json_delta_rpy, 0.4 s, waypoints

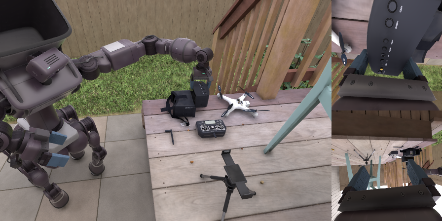R 651 -160 973, 41 65 -64, -88 47 -8, 94. L 767 580 897, 0 -3 -100, -77 -64 2, 83. Camera 1159 -308 1483, -44 64 -63, 81 59 2

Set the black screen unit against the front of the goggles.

{"right": {"position": {"x": -0.1, "y": 0.0, "z": 0.1}}, "left": {"position": {"x": 0.1, "y": -1.6, "z": -15.0}, "rotation": {"roll": 1.1, "pitch": 0.4, "yaw": -0.5}, "grip": 0.78}}
